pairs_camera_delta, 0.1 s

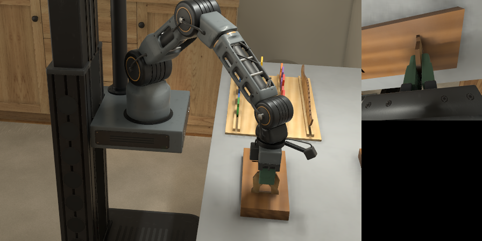R 219 146 1504, -2 89 46, -12 46 -88, 6. Base. Camera 888, 2 -89 -46

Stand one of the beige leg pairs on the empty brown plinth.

position x=+0 y=+0 z=+0 rotation rx=-0.1 ry=+0.0 rz=+0.1 grip=+14 | base forward=+0 left=+0 turn_left=+0.0
